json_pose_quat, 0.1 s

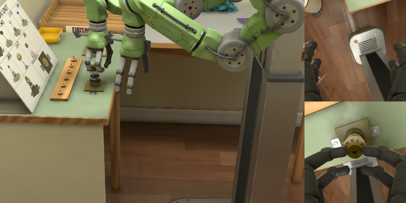R 462 -112 71, 0 0 -100, -32 -95 0, 22, tips 18 -19 131, 18 19 131, -18 17 131, -18 -17 130. L 344 118 147, 4 -8 -100, -34 -94 6, 126, tips 18 74 147, 18 -74 147, -18 -74 147, -18 74 147. Base. Camera 329 1454 795, -3 -88 -48, -100 2 2
{"right": {"position": [0.462, -0.112, 0.071], "rotation": [0.001, 0.986, -0.164, 0.000], "gripper": 0.022, "thumb": [0.018, -0.019, 0.131], "index": [0.018, 0.019, 0.131], "middle": [-0.018, 0.017, 0.131], "ring": [-0.018, -0.017, 0.130]}, "left": {"position": [0.344, 0.118, 0.147], "rotation": [0.037, 0.984, -0.173, 0.025], "gripper": 0.126, "thumb": [0.018, 0.074, 0.147], "index": [0.018, -0.074, 0.147], "middle": [-0.018, -0.074, 0.147], "ring": [-0.018, 0.074, 0.147]}, "base": [0.000, 0.000, 0.000]}

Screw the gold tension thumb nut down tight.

{"right": {"rotation": [0.001, 0.987, -0.163, -0.001], "gripper": 0.004, "thumb": [0.018, -0.009, 0.124], "index": [0.018, 0.002, 0.121], "middle": [-0.018, 0.002, 0.121], "ring": [-0.018, -0.002, 0.121]}}
